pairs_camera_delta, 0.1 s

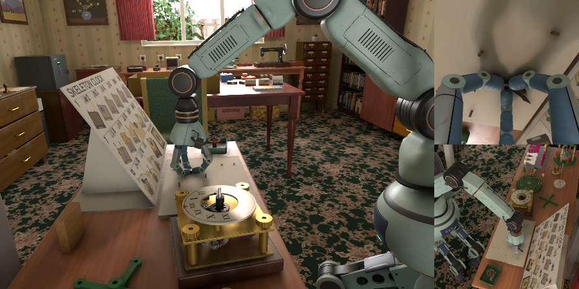R -75 79 843, 2 95 32, -99 -3 13, 10, tips 0 -14 131, 11 6 132, -11 6 132. Base. Camera 360, -2 -94 -33

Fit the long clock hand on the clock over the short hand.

position x=+0 y=-15 z=-5 grip=-10 thumb thumb_x=+0 thumb_y=+2 thumb_z=-1 index index_x=-4 index_y=-3 index_z=-3 middle middle_x=+4 middle_y=-2 middle_z=-3
